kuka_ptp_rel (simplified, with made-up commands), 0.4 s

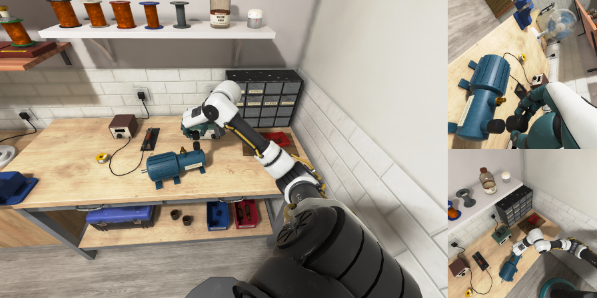R joints 23 49 113 57 -82 -33, 515 -391 1028, 28 -26 -92, 70 71 1, 20, tips 15 30 124, 24 66 125, 6 64 125, -10 43 56, -22 42 51. Torso joints 358. Base. Head -46 42. Camera 64 -66 1465, 50 -53 -68, -72 -70 2

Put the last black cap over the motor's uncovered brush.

PTP_REL {A1 6.70, A2 -8.59, A3 -7.04, A4 1.56, A5 -4.39, A6 -13.95}
GRIP(5.0)
